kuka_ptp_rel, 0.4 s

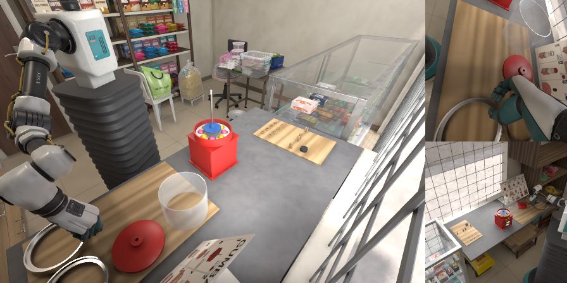R joints 27 44 67 48 -91 -49, 423 -552 59, -34 -23 -91, 75 51 -41, 20, tips 15 29 124, 24 64 125, 6 64 125, -10 40 66, -22 39 59. Torso joints 432. Base. Camera 887 -661 584, -32 73 -61, 92 38 -3

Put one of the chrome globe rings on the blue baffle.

PTP_REL {A1 0.63, A2 -2.00, A3 -4.64, A4 -1.94, A5 3.19, A6 -2.74}
GRIP(20.4)
